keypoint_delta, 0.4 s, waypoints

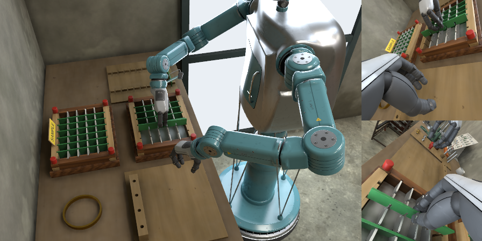R -69 976 1021, 0 100 -3, 2 -3 -100, 2, tips 14 36 125, 21 50 125, 4 55 125. L 17 927 764, 0 100 0, 80 0 -60, 33, tips 15 -23 124, 21 -71 125, 4 -71 126. Base. Camera 1065, 0 69 73, 100 0 0

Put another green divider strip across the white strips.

R494515499510499498509499507t501504499i500502499m500500500 L500500500504500497496500503t500500500i500500500m500500500 B500500500
